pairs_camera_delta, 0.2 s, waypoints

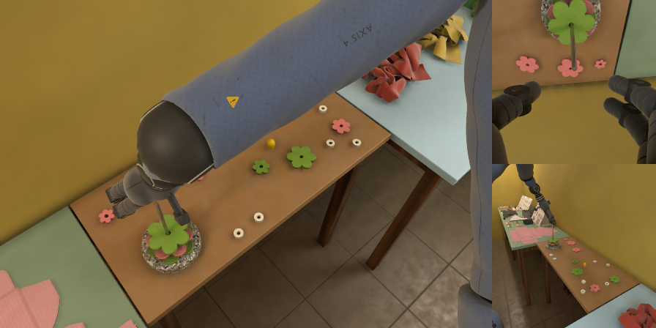R -178 50 755, -29 22 93, -85 39 -36, 79, tips 0 -52 176, 15 50 178, -15 50 178. Base. Camera 893, 0 -58 -82

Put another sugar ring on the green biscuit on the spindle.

position x=+0 y=+0 z=+0 grip=+25 thumb thumb_x=+0 thumb_y=-19 thumb_z=+4 index index_x=+0 index_y=+16 index_z=+3 middle middle_x=+0 middle_y=+17 middle_z=+3 | base forward=+0 left=+0 turn_left=+0.0
